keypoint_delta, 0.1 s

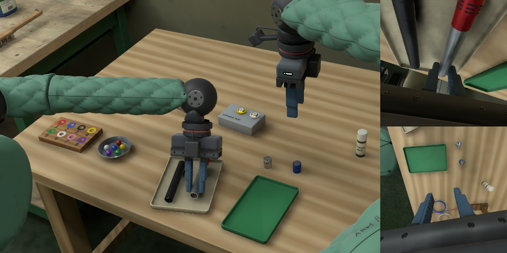R 144 642 907, 0 100 0, 39 0 92, 40. L -80 867 929, -12 87 -48, 97 -1 -24, 19. Camera 900, -6 60 80, 99 11 0

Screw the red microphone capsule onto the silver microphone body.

R500500500 L501509500481500505518500496
